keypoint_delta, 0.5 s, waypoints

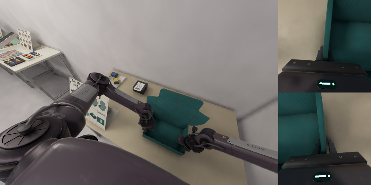R 307 726 165, 11 97 23, 90 0 -44, 24. L 64 726 281, 11 97 23, 90 1 -44, 9. Base. Head 26 49. Camera 747, 0 75 66, 100 0 0

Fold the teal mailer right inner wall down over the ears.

R497495496491495519521495505 L498491504528500485472500513 B500500500
